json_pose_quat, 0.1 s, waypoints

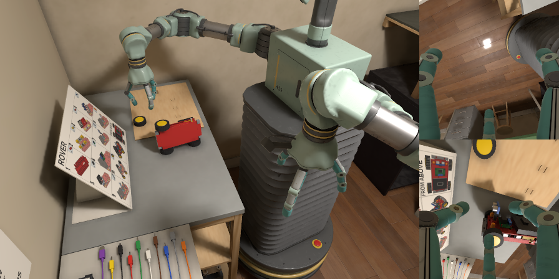R 526 -305 176, 0 7 -100, -93 37 2, 68, tips 0 -42 146, 37 21 147, -36 21 147. L 333 369 313, 0 0 -100, 0 -100 0, 142, tips 0 82 147, 71 -41 147, -71 -41 147. Base. Camera 681 668 825, -29 -68 -67, -91 41 -2
{"right": {"position": [0.526, -0.305, 0.176], "rotation": [0.021, -0.562, 0.826, 0.029], "gripper": 0.068, "thumb": [0.000, -0.042, 0.146], "index": [0.037, 0.021, 0.147], "middle": [-0.036, 0.021, 0.147]}, "left": {"position": [0.333, 0.369, 0.313], "rotation": [0.000, -1.000, 0.000, 0.001], "gripper": 0.142, "thumb": [0.000, 0.082, 0.147], "index": [0.071, -0.041, 0.147], "middle": [-0.071, -0.041, 0.147]}, "base": [0.000, 0.000, 0.000]}

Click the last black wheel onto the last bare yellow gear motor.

{"right": {"position": [0.551, -0.395, 0.157], "rotation": [0.004, -0.645, 0.764, 0.000], "thumb": [0.000, -0.041, 0.146]}}
